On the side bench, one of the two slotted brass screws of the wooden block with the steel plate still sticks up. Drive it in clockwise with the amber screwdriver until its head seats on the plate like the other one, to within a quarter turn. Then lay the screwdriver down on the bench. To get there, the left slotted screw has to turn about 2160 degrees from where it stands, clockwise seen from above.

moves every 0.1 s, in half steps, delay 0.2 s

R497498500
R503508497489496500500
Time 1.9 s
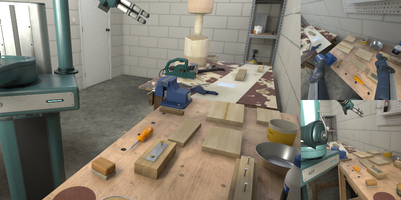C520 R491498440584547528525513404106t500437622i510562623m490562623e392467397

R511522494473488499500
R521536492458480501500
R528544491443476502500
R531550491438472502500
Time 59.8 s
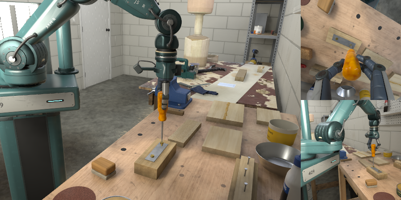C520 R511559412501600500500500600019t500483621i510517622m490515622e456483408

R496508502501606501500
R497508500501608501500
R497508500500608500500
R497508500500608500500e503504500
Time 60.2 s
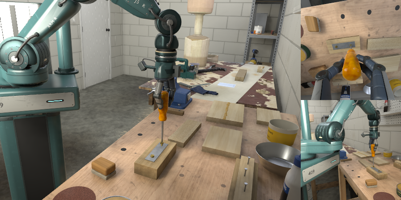C520 R511560412500600500558500581019t500483621i510517622m490515622e457482408

R497506500500608500500
R496508499500610500500
R497508500500610500500
R497506500500608500500
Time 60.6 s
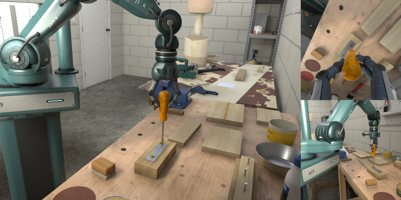C520 R511560412500600500599500515019t500483621i510517622m490515622e457482409

R497508500500608500500
R497508500501608499500
R496506499501608499500
R496508499501610501500
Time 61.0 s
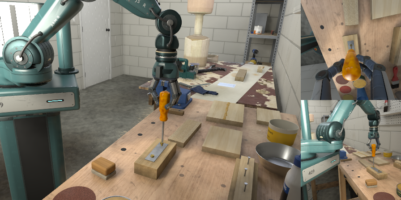C520 R511560413500600500580499440019t500483621i510517622m490515622e457481410

R497508500501610501500
R497508500500600500500
R496506499499552501500
R496504499499502501500
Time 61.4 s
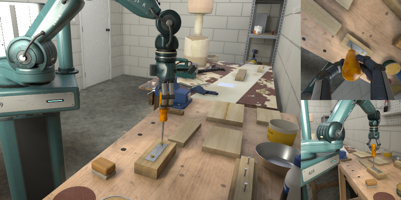C520 R511560413501600500512500401019t500483621i510517622m490515622e458479410

R497500500500482500500
R496494502501480501500
R496488502500478500500
R496486502500470500500
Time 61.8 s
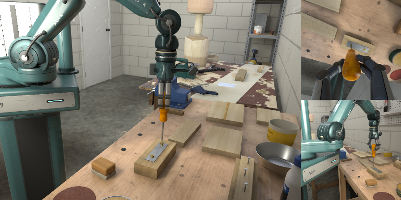C520 R511560413501600500497500400019t500483621i510517622m490515622e457479411

R496490502500438500500t500524488m500484494
R496496502500404500500
R496498502500388500500
R496498499500386500500
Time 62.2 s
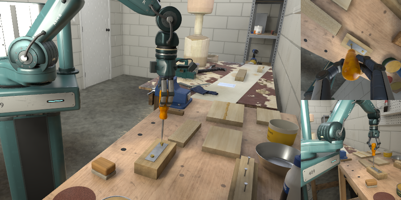C520 R511558413500600500527500404019t500482622i510517622m490515622e457479410

R496498499500386500500
R496498499500384500500
R497498500500384500500
R497498500500384500500
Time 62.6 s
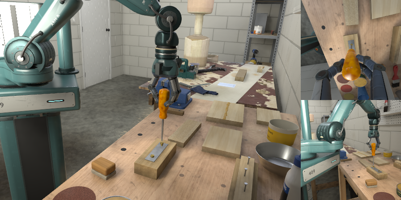C520 R511558412500600500590500457019t500482621i510517622m490515622e456480409

R497500500500384500500
R499500499500386500500
R499498499500386500500
R499498499501386499500
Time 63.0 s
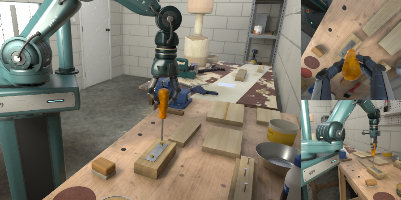C520 R511558412500600500591500542019t500482621i510517622m490515622e456481408

R499498501501392499500
R499498501500404500500
R499498501499430499500
R499498501499460499500
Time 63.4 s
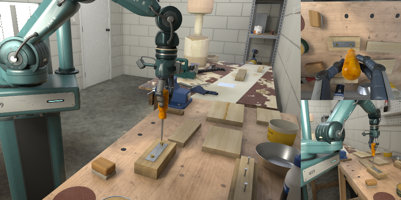C520 R511558412500600501529499596019t500482621i510517622m490515622e456482407

R497498500500482500500
hold
hold
hold
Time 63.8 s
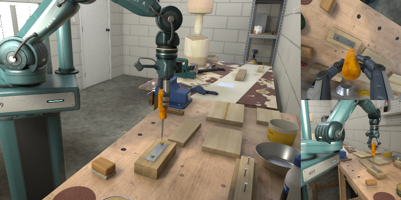C520 R511558412500600500494500600019t500482621i510517622m490515622e456482407

R497502500
R497506500
hold
hold
hold
